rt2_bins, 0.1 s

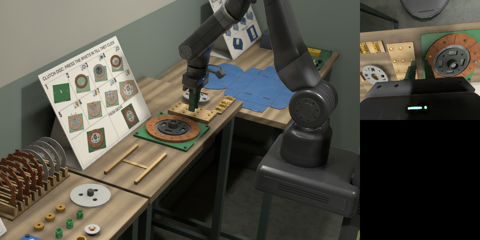R 470 -94 63, 1 0 -100, 1 100 0, 20. Base. Camera -200 1625 939, 34 -82 -45, -91 -42 7

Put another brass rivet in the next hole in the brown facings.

0 129 124 123 128 128 128 206 128 128 128
